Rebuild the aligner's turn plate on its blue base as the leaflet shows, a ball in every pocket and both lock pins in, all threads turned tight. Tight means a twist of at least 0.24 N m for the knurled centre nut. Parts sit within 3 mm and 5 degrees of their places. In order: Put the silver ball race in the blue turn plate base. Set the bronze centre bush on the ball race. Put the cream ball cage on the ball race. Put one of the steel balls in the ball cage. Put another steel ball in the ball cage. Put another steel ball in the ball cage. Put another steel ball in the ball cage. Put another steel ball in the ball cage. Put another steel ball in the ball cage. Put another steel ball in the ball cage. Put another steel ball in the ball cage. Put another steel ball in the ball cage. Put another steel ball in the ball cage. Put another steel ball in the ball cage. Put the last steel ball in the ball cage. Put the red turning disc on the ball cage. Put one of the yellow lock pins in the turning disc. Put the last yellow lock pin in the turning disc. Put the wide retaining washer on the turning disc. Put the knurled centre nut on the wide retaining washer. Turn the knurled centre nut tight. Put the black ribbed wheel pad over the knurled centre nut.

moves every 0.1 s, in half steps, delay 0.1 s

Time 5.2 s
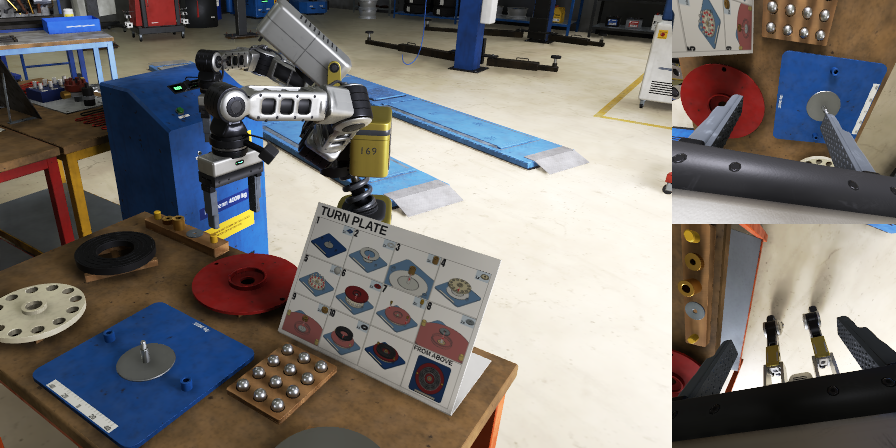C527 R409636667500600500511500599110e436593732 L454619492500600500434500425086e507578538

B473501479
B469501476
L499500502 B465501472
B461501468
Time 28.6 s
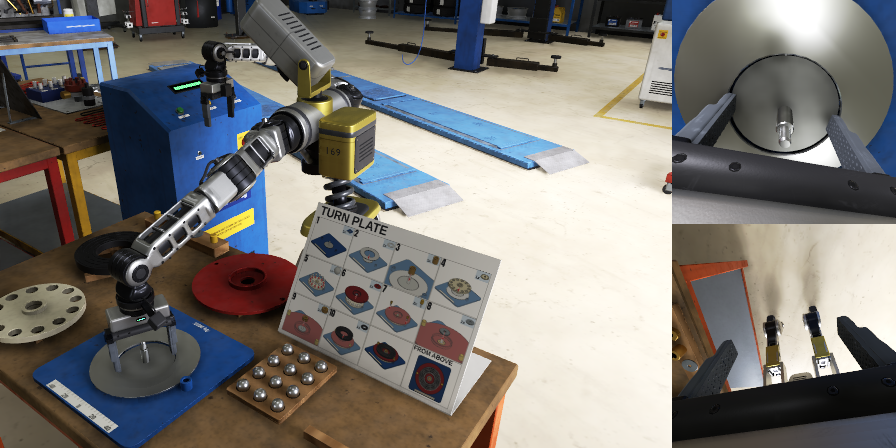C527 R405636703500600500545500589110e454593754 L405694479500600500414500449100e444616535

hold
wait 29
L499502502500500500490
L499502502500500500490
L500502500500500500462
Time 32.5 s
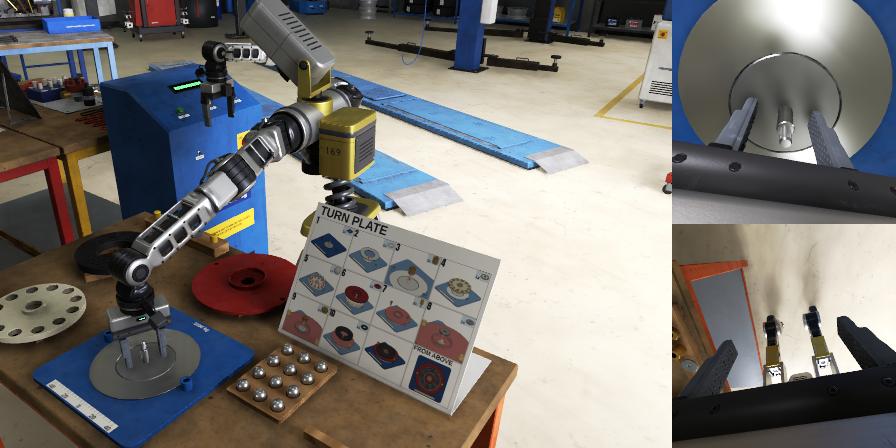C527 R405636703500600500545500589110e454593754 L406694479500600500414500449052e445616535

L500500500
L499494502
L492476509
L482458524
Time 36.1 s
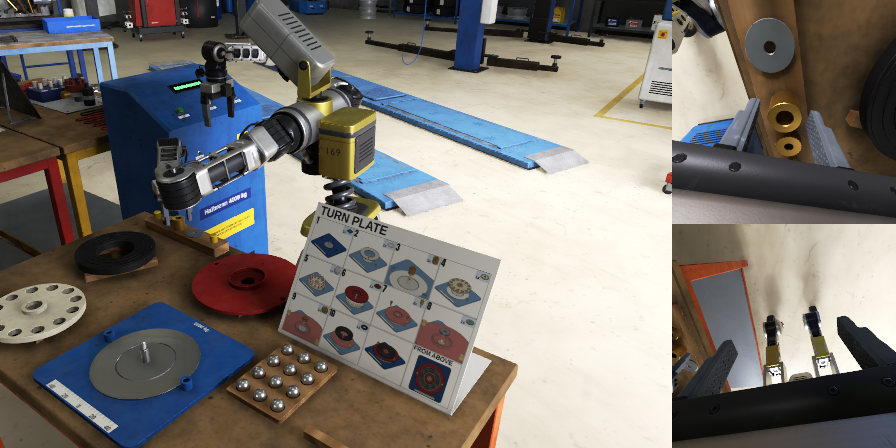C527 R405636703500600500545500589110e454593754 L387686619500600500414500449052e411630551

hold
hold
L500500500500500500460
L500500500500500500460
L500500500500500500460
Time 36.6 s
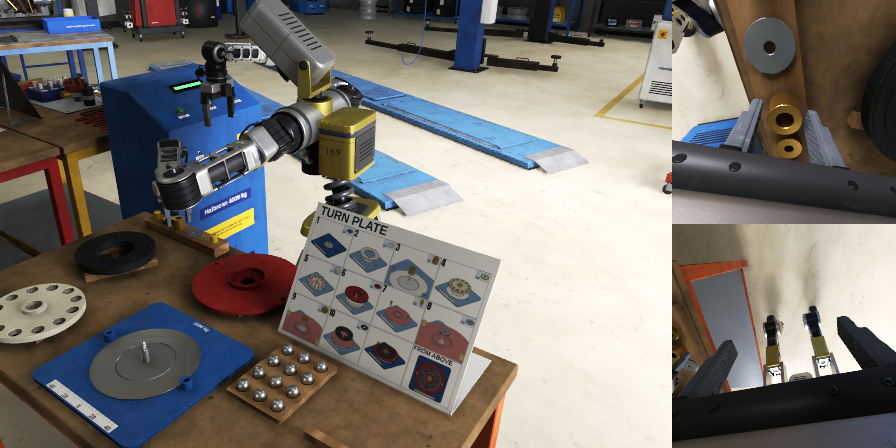C527 R405636703500600500545500589110e454593754 L387687619500600500414500449033e411630551

L500500500500500500490
L500498500500500500490
L500494500500500500490
L500482493
L498464480
L496460451
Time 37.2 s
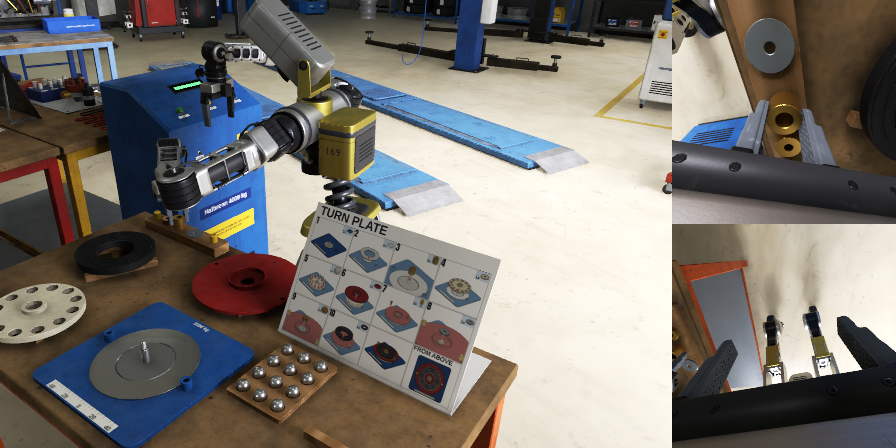C527 R405636703500600500545500589110e454593754 L387684618500600500414500449033e412628549

L494472414
L491484387e593404450
L490490377e598412462
L490490377
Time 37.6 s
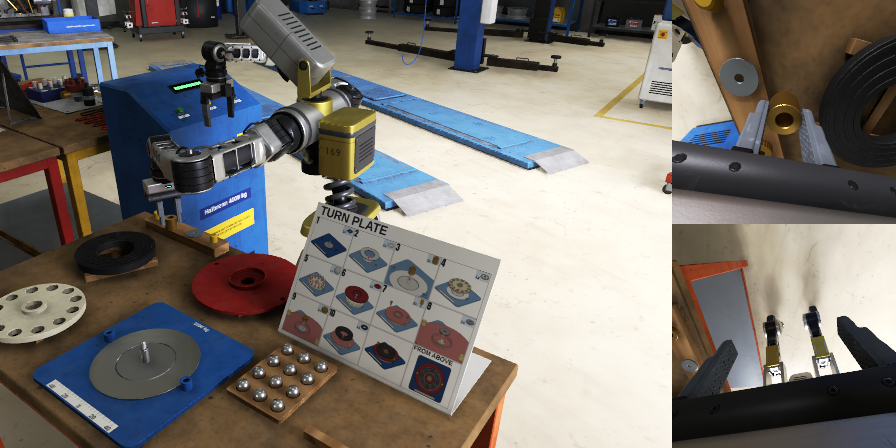C527 R405636702500600500545500589110e454593754 L385679598500600500414500449033e430610540

L492492378
L494492377
L498490374
L502490375
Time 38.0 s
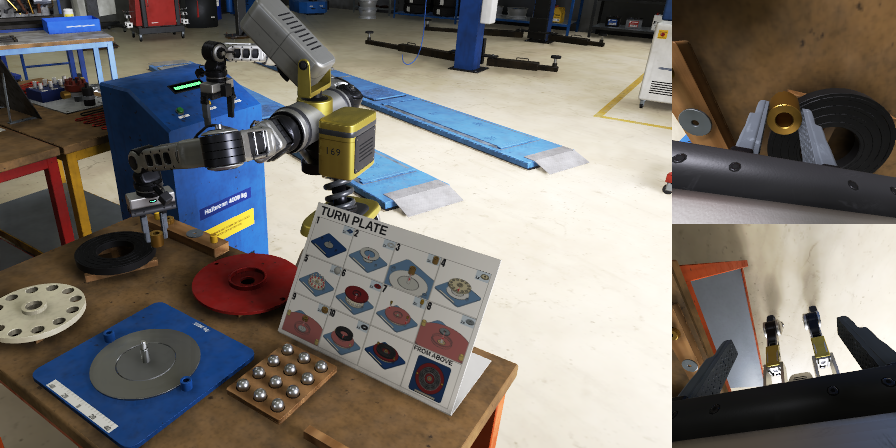C527 R405636703500600500545500589110e454593754 L384677572500600500414500449033e445598538

L506490377e547486499
L510490377
L517492378
L523492379
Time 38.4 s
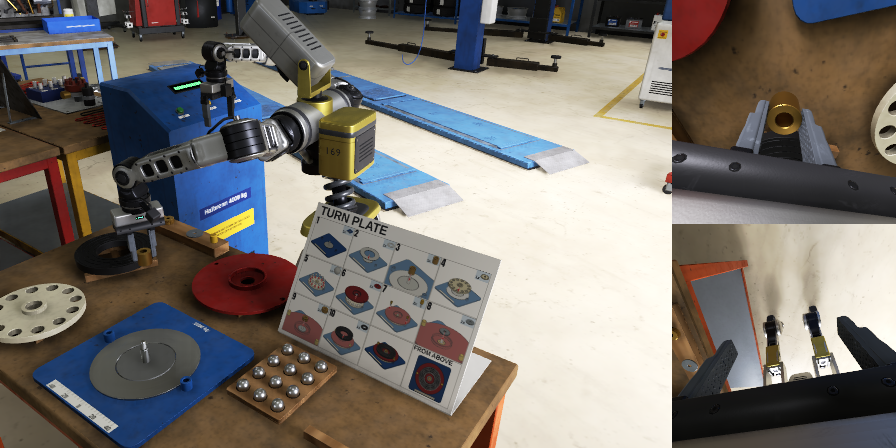C527 R405636703500600500545500589110e454593754 L385676548500600500414500449033e452596538

L527490380
L532490380
L536490380e515516495
L540492382
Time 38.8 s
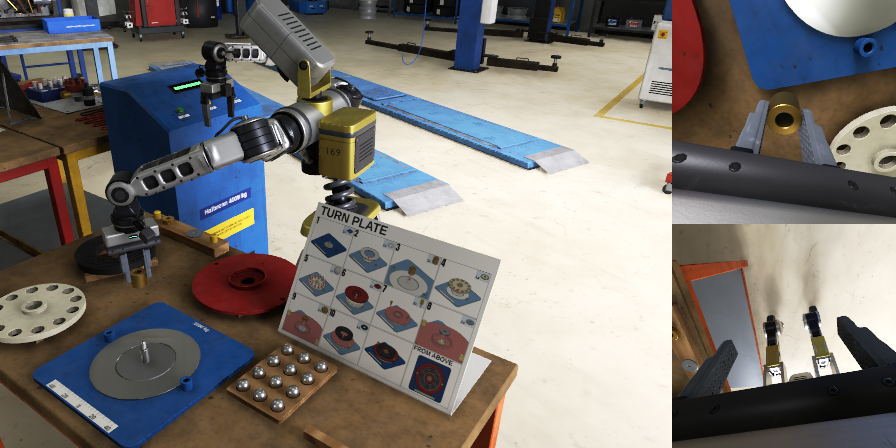C527 R405636703500600500545500589110e454593754 L392674519500600501414500449033e458597538

L539492384
L540492385
L541492383
L535504398
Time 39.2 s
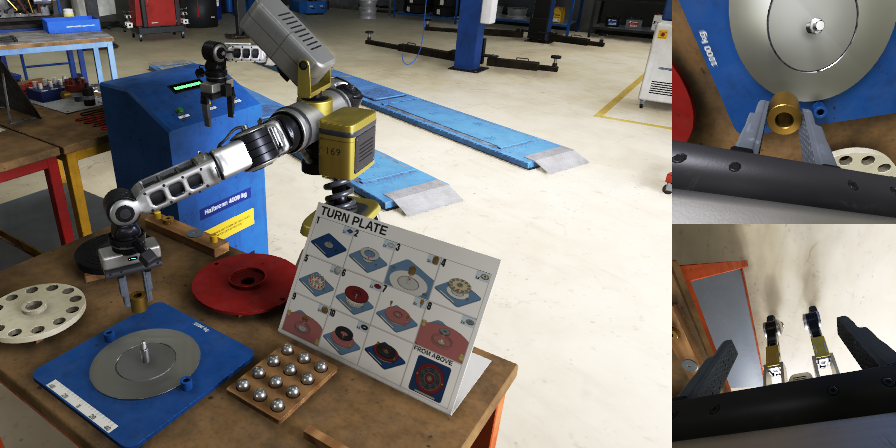C527 R405636703500600500545500589110e454593754 L399672497500600501414500449033e457601537

L526526427
L513538457
L505538482
L499526497
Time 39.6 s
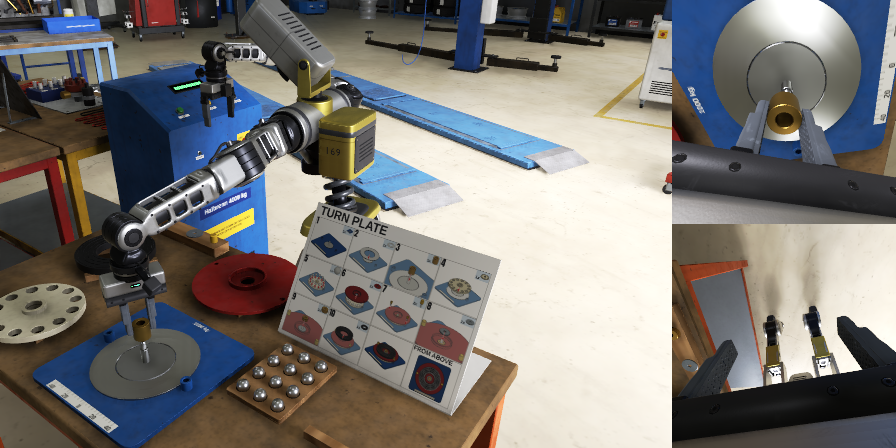C527 R405636702500600500545500589110e454593754 L405677480500600501414500449033e449609535

L499512502
hold
hold
hold
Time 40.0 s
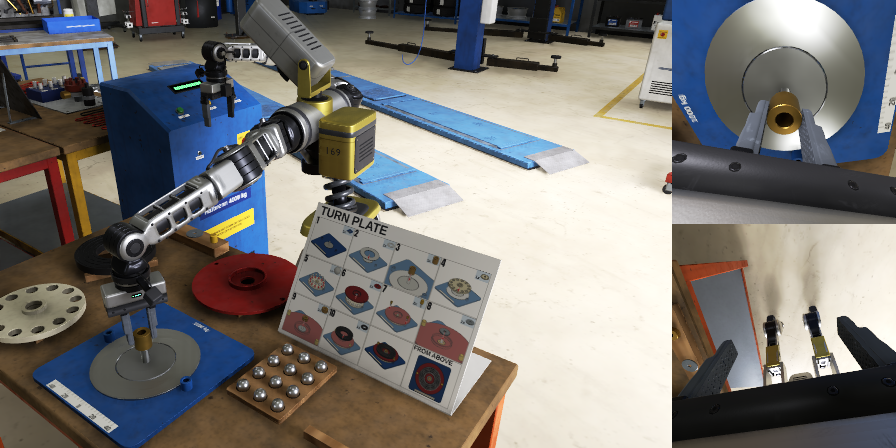C527 R405636703500600500545500589110e454593754 L405681479500600500414500449033e448611535

hold
L500500500
L500502500
L500506500
L500510500
L500510500
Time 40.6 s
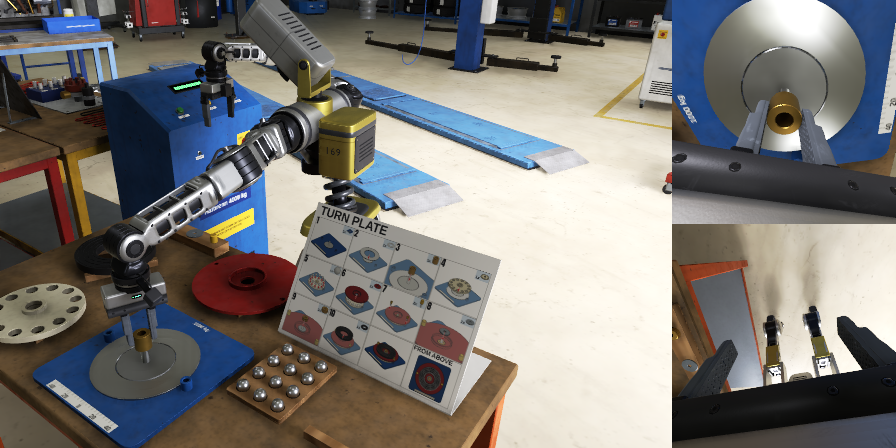C527 R405636703500600500545500589110e454593754 L405681479500600500414500449033e448611535

L500510500
L500510500
L500510500
L500510500
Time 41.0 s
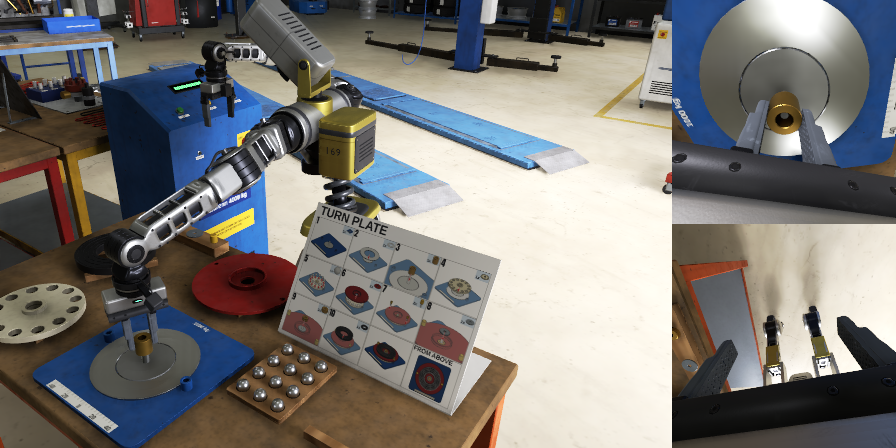C527 R405636702500600500545500589110e454593754 L405684479500600500414500449033e447613535

L500510500
L500510500
L500510500
L500510500
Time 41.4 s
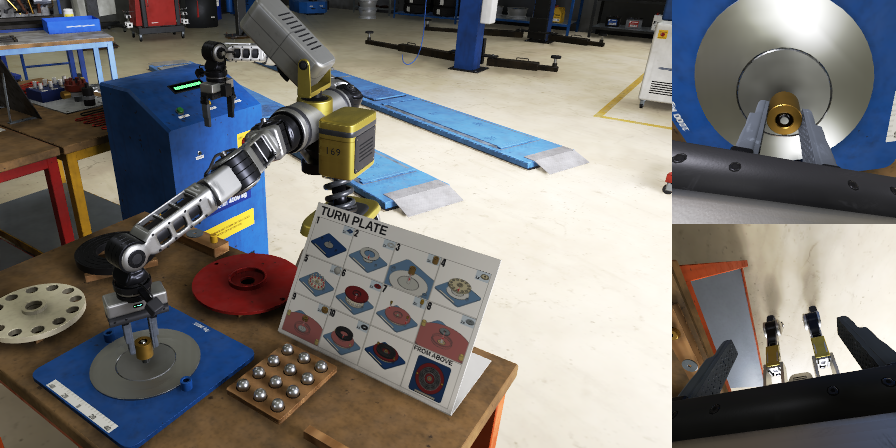C527 R405636703500600500545500589110e454593754 L405687479500600500414500449033e447614535

L500510500
L499510502
L499510502
L500508500
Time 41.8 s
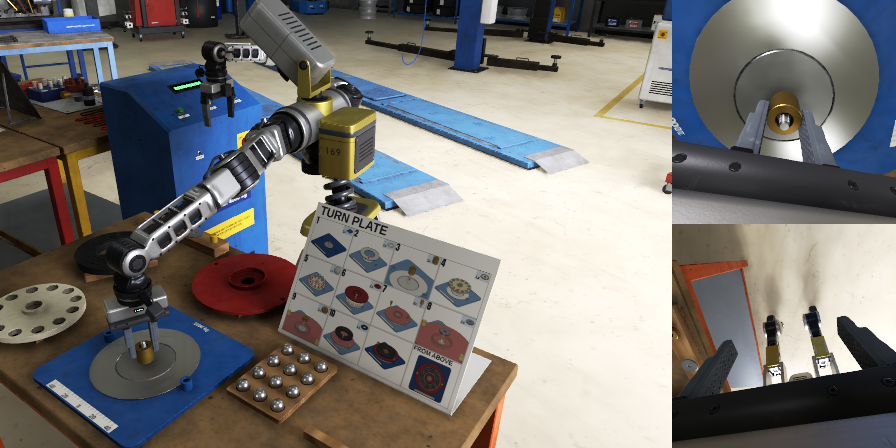C527 R405636703500600500545500589110e454593754 L405689479500600500414500449033e446615535

L500504500
hold
hold
L500502500500500500539
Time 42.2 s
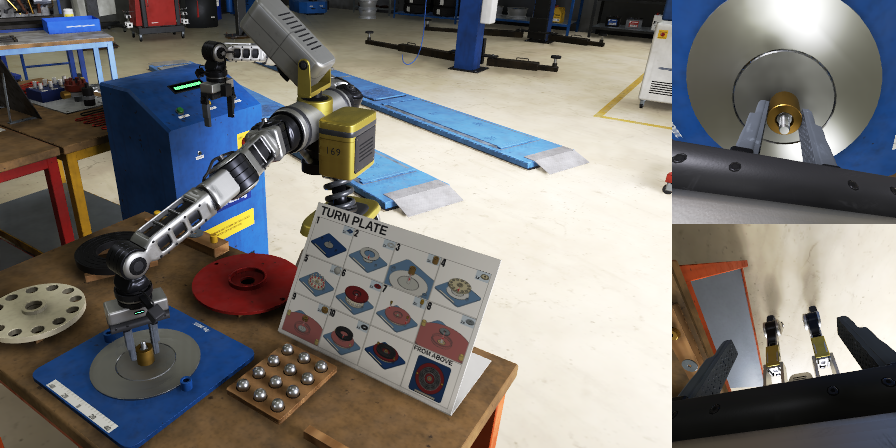C527 R405636703500600500545500589110e454593754 L405690479500600500414500449033e446615535

hold
hold
hold
L500488500
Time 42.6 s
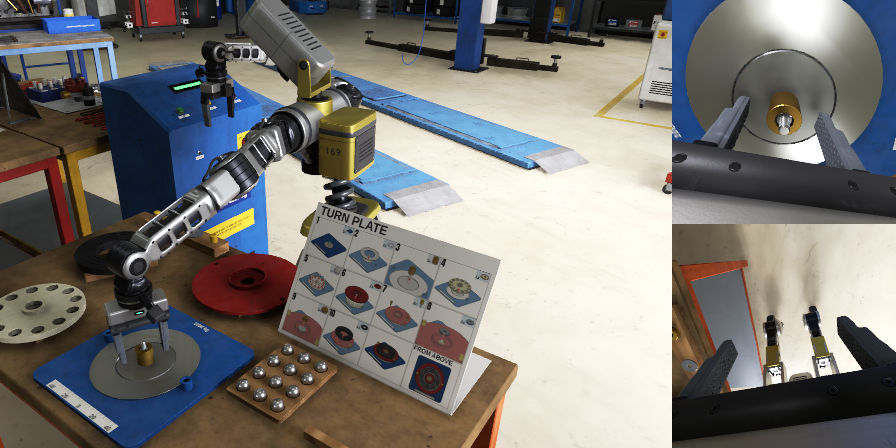C527 R405636703500600500545500589110e454593754 L405690479500600500414500449072e446615535

L500466500
L498440503500498500500
L490418506502494501500
L464426519503478502500e494474506
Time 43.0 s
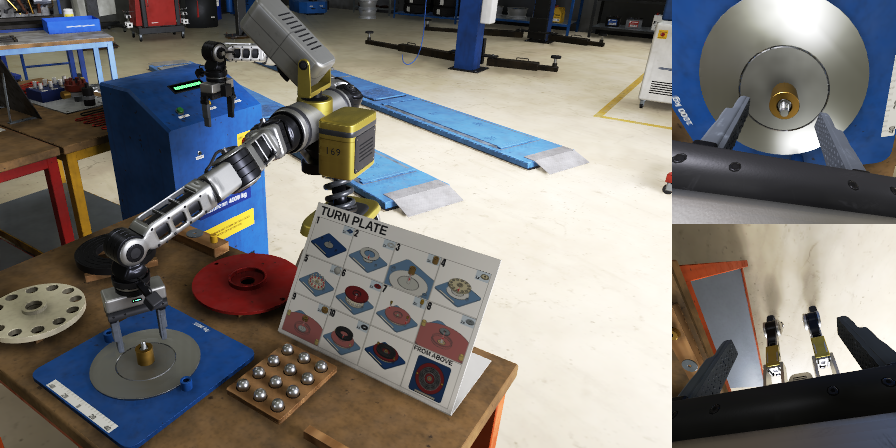C527 R405636703500600500545500589110e454593754 L405681480500600500415500448072e447612535

L427456539506456506500e477494503
L399486555509440508500e460504505
L388502558510434510500
L388510558509434512500
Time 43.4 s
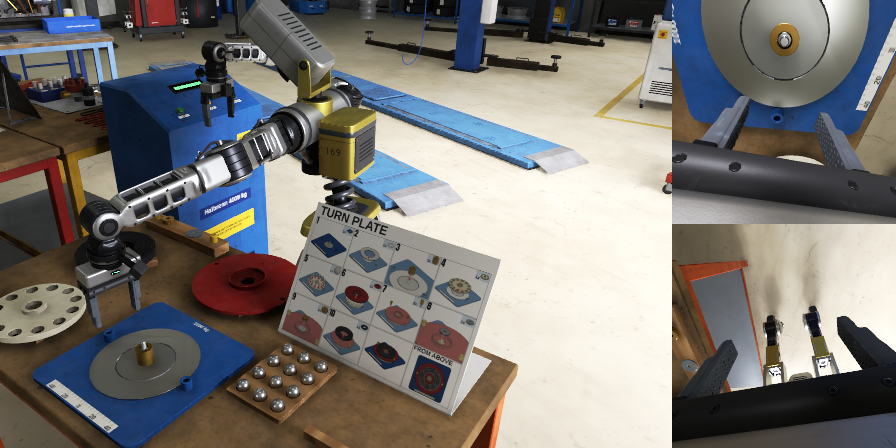C527 R405636703500600500545500589110e454593754 L388673488495600504437500422072e443609536

L388510558506432513500
L389508557504432514500
L389508554502434513500
L389510554501434514500
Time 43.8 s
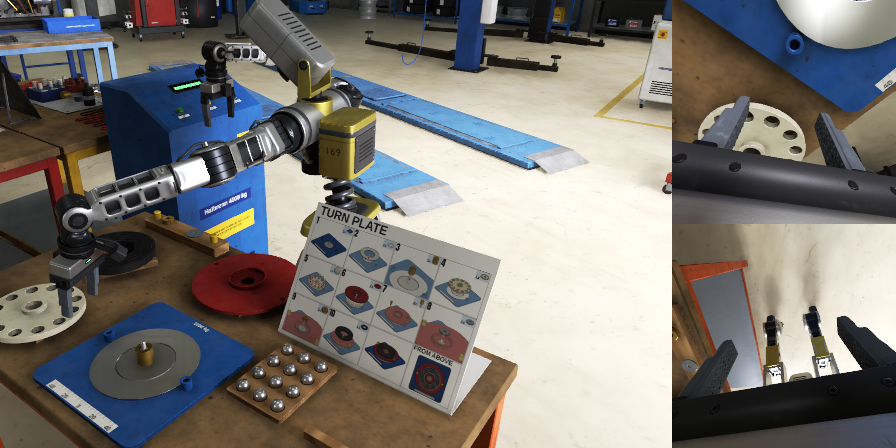C527 R405636703500600500545500589110e454593754 L364675501484599503482500402072e434611538

L390510552500432516500
L395508551498434515500
L402506547498438512500
L419506537497450510500
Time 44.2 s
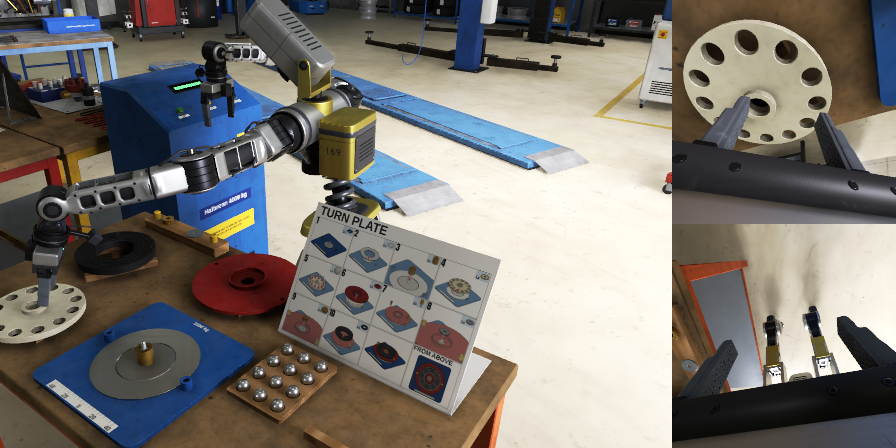C527 R405636703500600500545500589110e454593754 L341677512475596492530500405072e424616542

L445504524496466507500
L470500513497482505500
L490500506499492502500
hold
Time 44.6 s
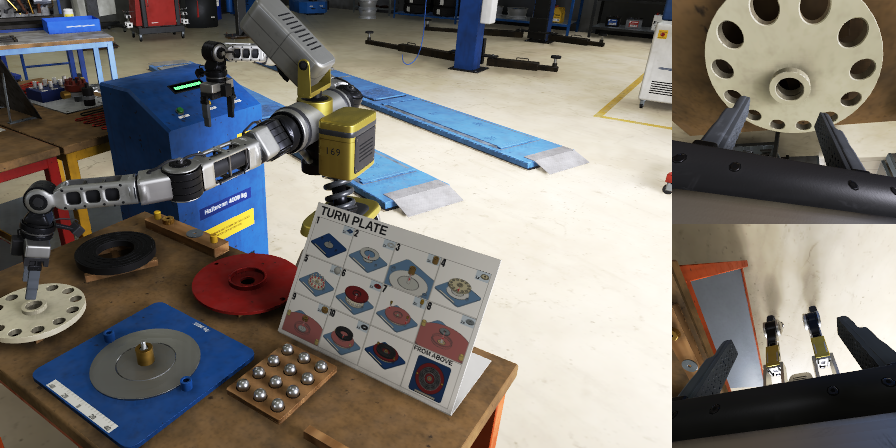C527 R405636703500600500545500589110e454593754 L331677517473595485550500414072e414623547

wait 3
L501500498
hold
L501500498
hold
hold
L501510498
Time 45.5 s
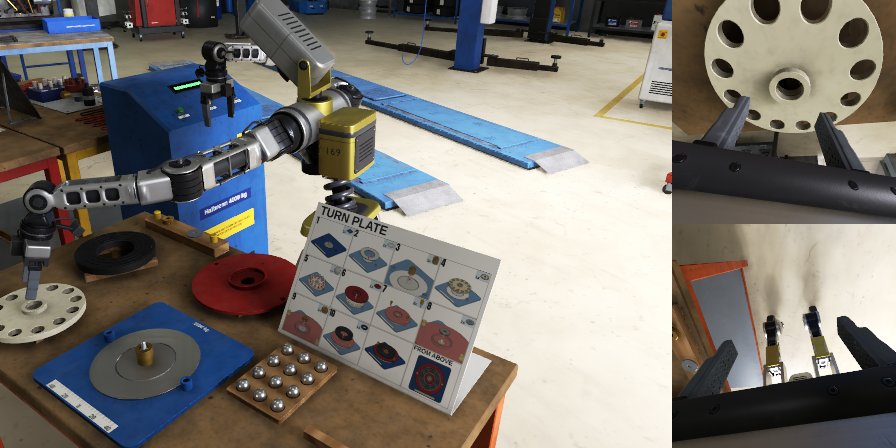C527 R405636703500600500545500589110e454593754 L331677517474595484551500414072e414623547

L502524497
L501540494
L501548494
L502540497
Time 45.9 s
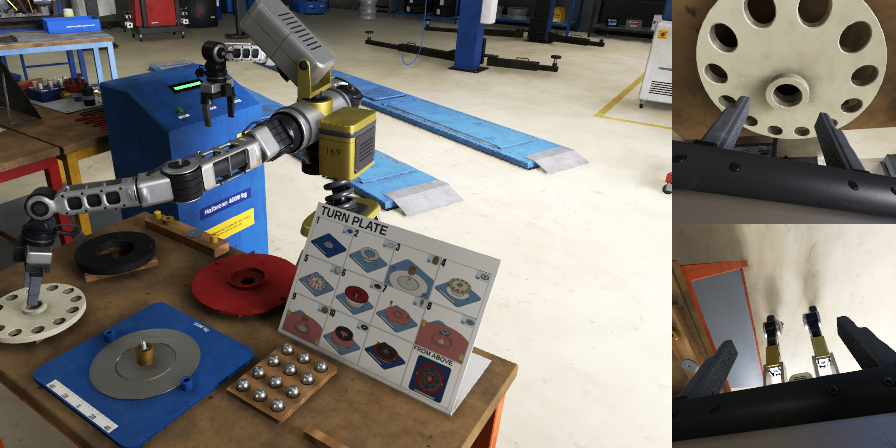C527 R405636703500600500545500589110e454593754 L331682516474595484551500414072e414624548

L501526498
L500512500
hold
hold
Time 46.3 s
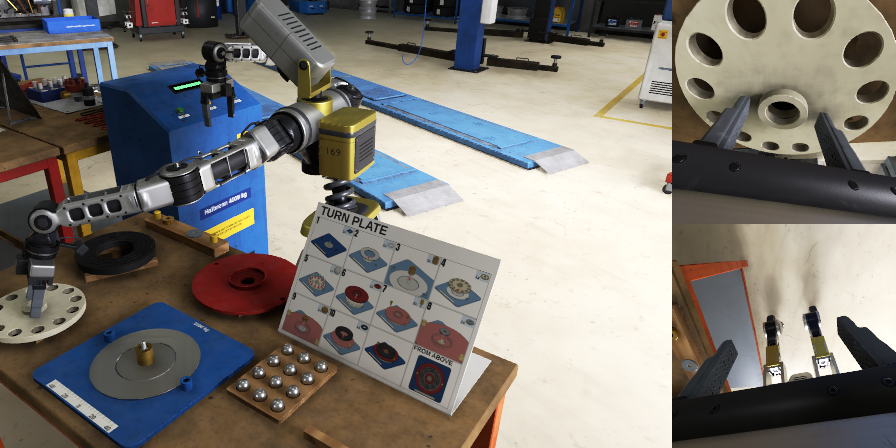C527 R405636703500600500545500589110e454593754 L332688515473595484551500414072e413626548

hold
L500500500500500500460
L500500500500500500460
L500500500500500500460
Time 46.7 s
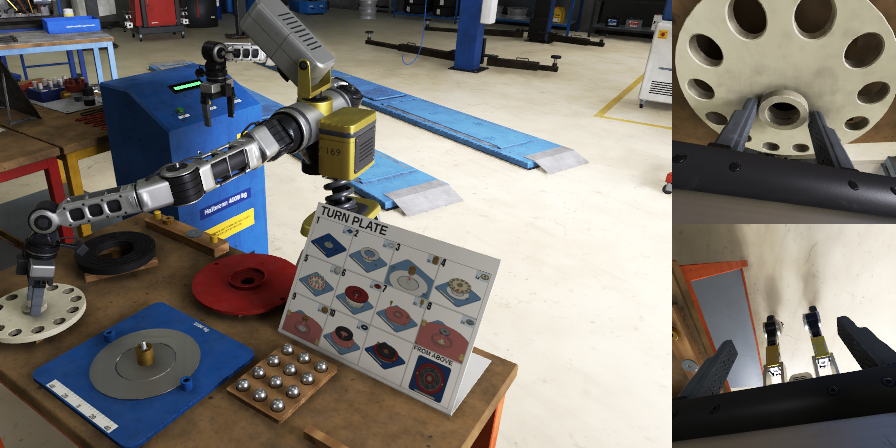C527 R405636703500600500545500589110e454593754 L332688516473595484551500414051e413626548

L501500498500500500490
L501494498500500500490
L501484498500500500490
L506466497500502500500
L519450490499506502500
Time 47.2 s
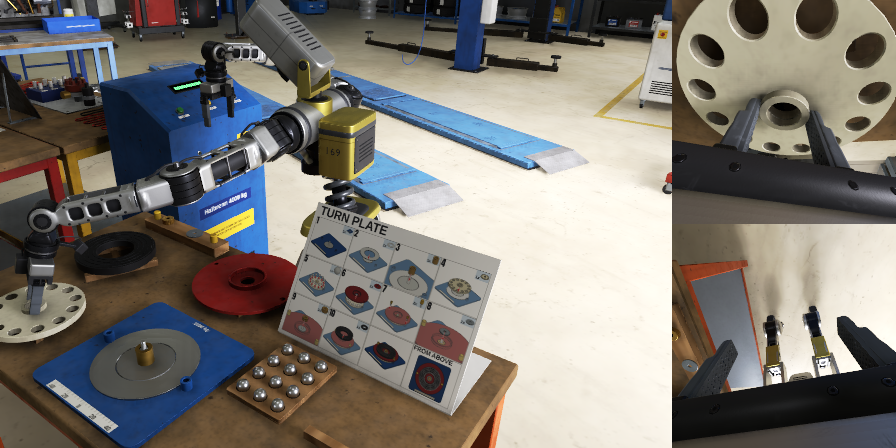C527 R405636702500600500545500589110e454593754 L332687515474595485550500414051e414626548

L545448477499510502500
L576462463500516500500e573436461
L595476455500522500500e581436463
L599480451502524501500
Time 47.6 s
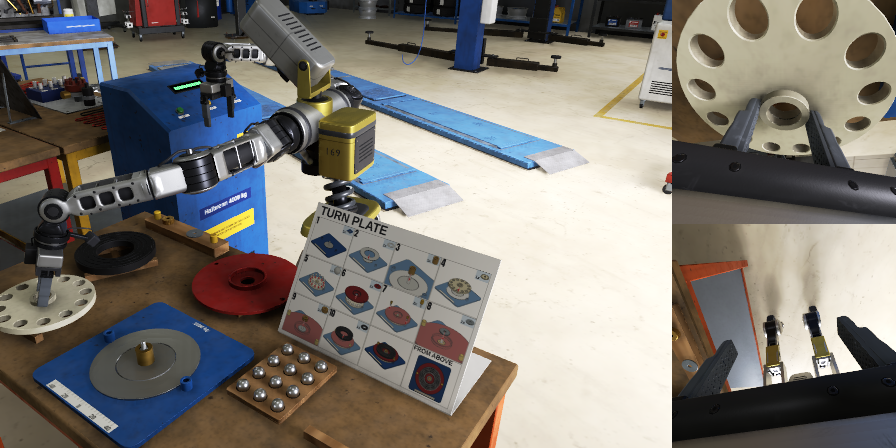C527 R405636702500600500545500589110e454593754 L346678508472595487540500408051e428613540

L599482451500524500500
L601482452501522498500
L601480452501522498500
L599480451500522500500
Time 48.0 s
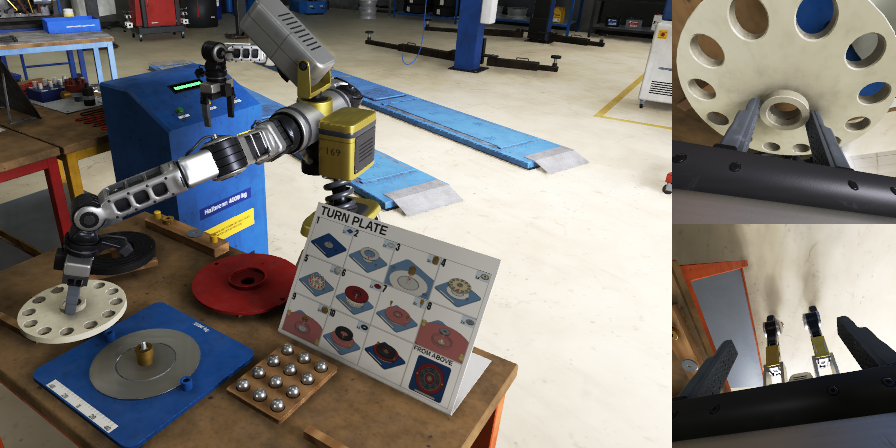C527 R405636702500600500545500589110e454593754 L368674497470595494523501403051e444605537

L599482451500524500500
L599482451498524499500
L599482451498522499500e558512496
L599482451500522500500
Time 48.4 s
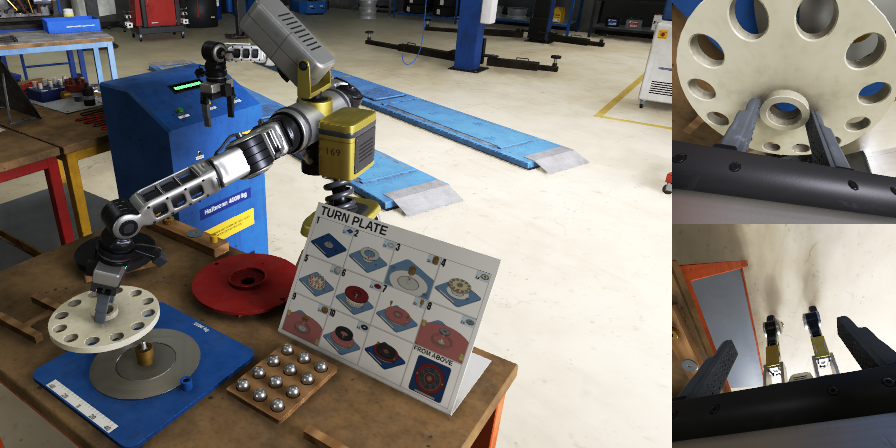C527 R405636702500600500545500589110e454593754 L386672488469595498507500400051e455604536

L589494457500520500500
L571516465500518500500
L544536479498512499500
L519546490
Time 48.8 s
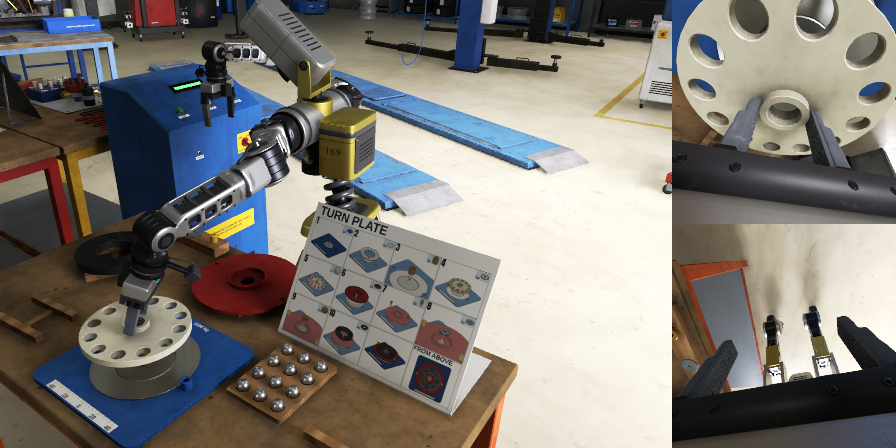C527 R405636703500600500545500589110e454593754 L404673479469595503493501400051e463609536

L504538498
L499516502
hold
hold
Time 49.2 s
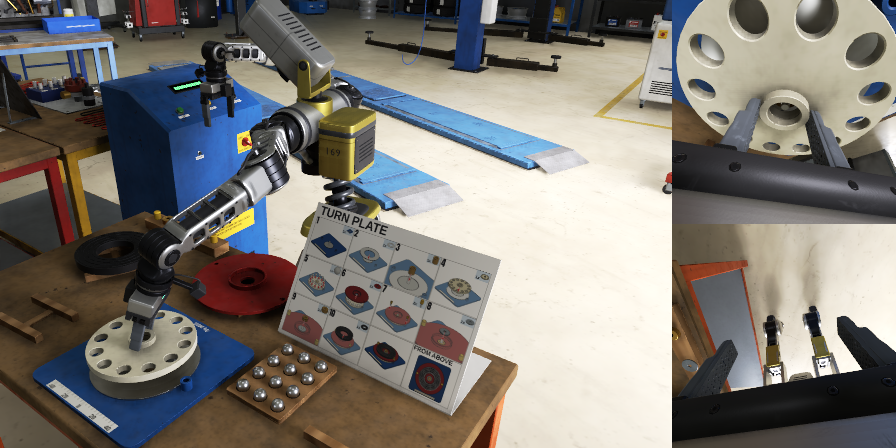C527 R405636702500600500545500589110e454593754 L405680479470595502492500400051e463612535

hold
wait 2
L500498500
L500502500
L502506501
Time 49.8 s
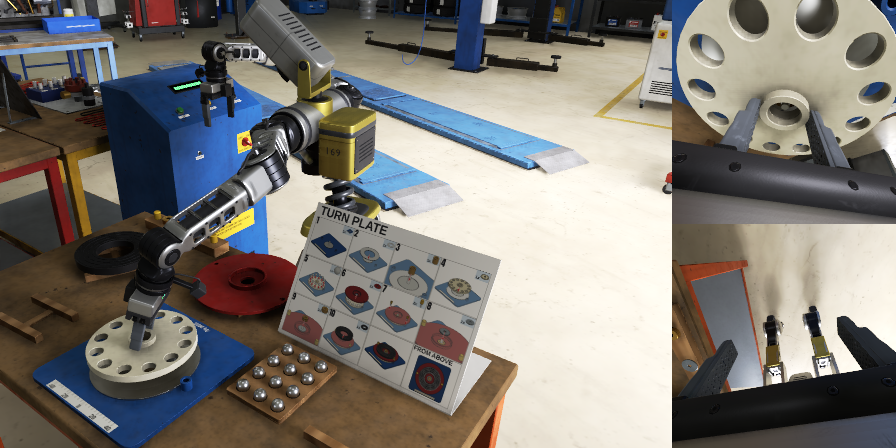C527 R405636702500600500545500589110e454593754 L405680479470595502492500400051e463612535

L502506501
L500506500
L500508500
L500510500
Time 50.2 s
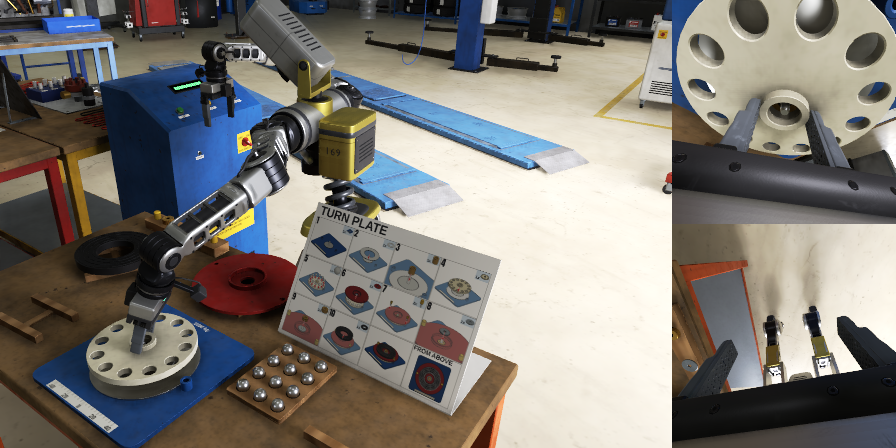C527 R405636702500600500545500589110e454593754 L405682479470595502492500400051e463613535

L502508501
L500508500
L502508501
L502508501
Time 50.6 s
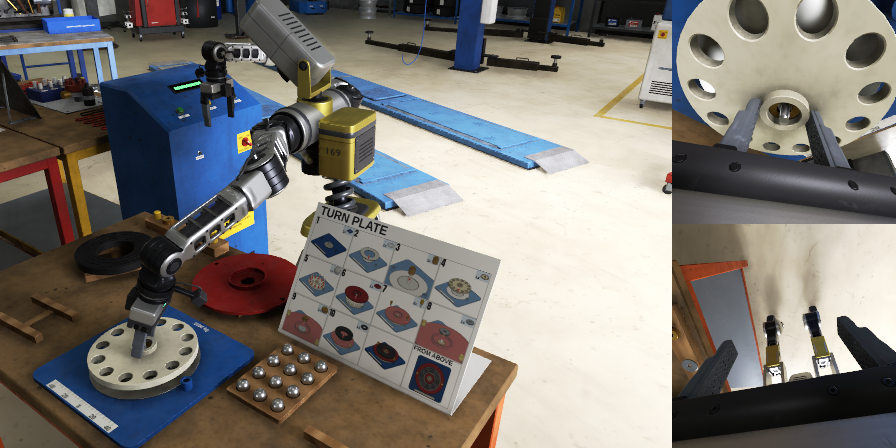C527 R405636702500600500545500589110e454593754 L405685479470595502492500400051e462615535

L502508501
L500508500
L500508500
L500508500
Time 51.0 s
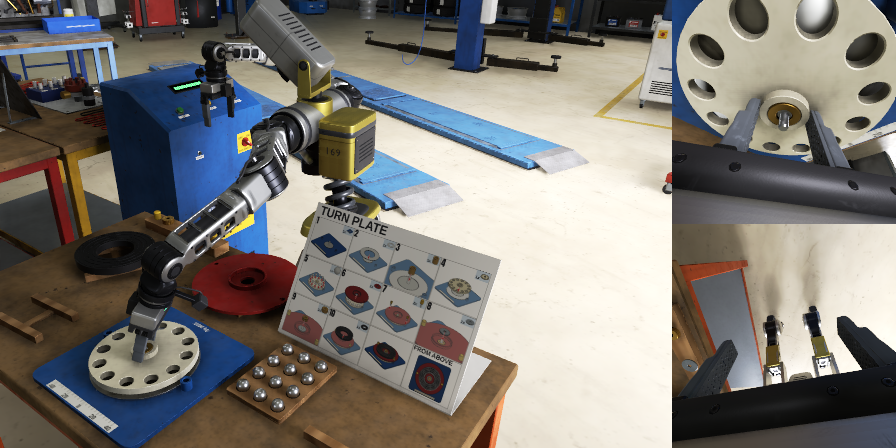C527 R405636702500600500545500589110e454593754 L405688479470595502492500400051e462616535

L499508502
L499506502
L500504500
hold
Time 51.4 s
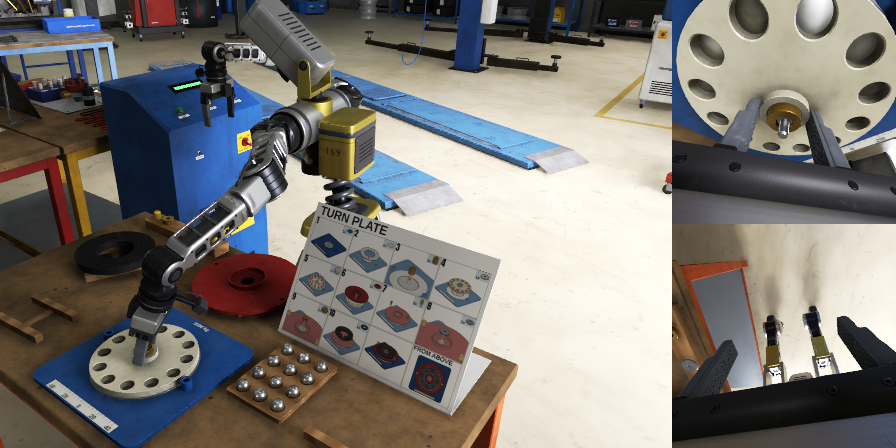C527 R405636702500600500545500589110e454593754 L405689479469595502492500400051e462617535

L500500500
hold
L500498500
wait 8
R509502508500512500460 L500500500500500500519
R521506519500530500460 L500498500
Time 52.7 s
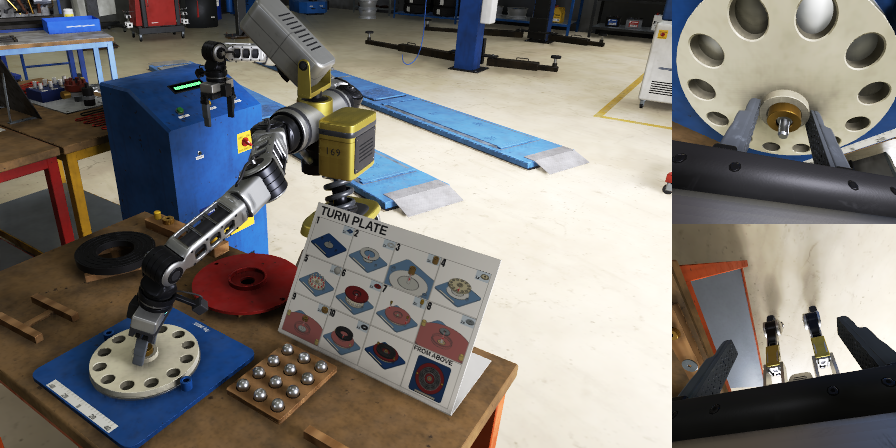C527 R405636702500600500545500589110e454593754 L405689479469595503492500400051e461617535

R537512535500556500460 L502492501
R551514548500576500463 L503484499
R562516556500590500500 L503470499
R565518560500596500500e576496553 L498456503500502500500
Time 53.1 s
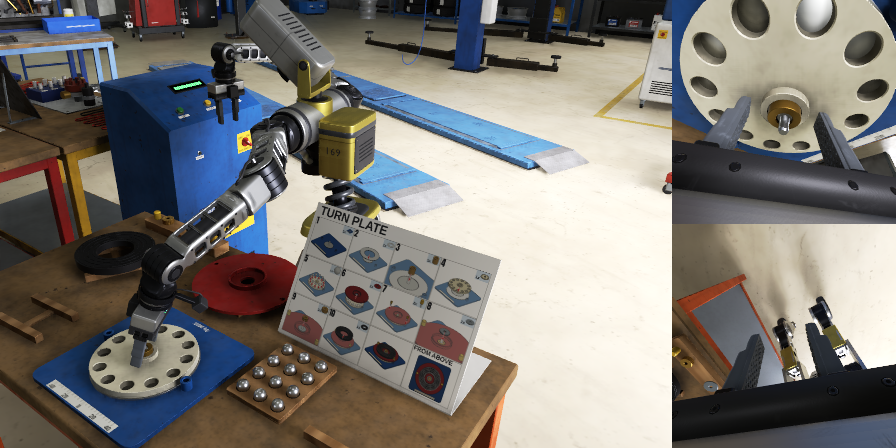C527 R414639711500600500580500560034e465593764 L405687479469595503492500400070e462615535

R566518561500598500500e581496548 L485442519499508497500
R566518561498598499500e584502543 L467436538500516493500
R566520561498598499500 L442456568500528488500
R565520560501598498500 L422482592496538486500
